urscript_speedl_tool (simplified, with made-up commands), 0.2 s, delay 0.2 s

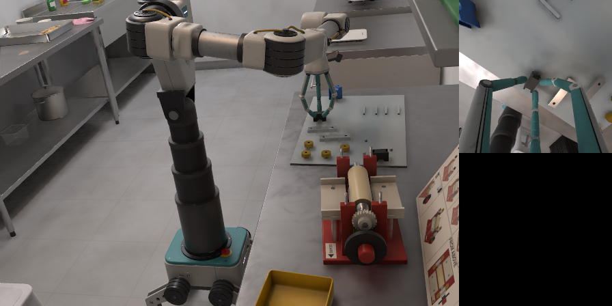R 207 688 1530, 0 100 0, -15 0 -99, 29, tips 0 -28 199, 13 9 199, -17 9 199. Base. Camera 727, -6 46 89, 99 13 0

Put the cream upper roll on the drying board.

speedl(in_tool([0.000, 0.000, 0.000, 0.00, 0.00, 0.00]), a=5)
rq_move(186)
set_thumb([0.000, 0.013, 0.000])
set_index([0.000, 0.000, 0.000])
set_middle([0.000, 0.000, 0.000])
set_base([0.000, 0.000, 0.00])
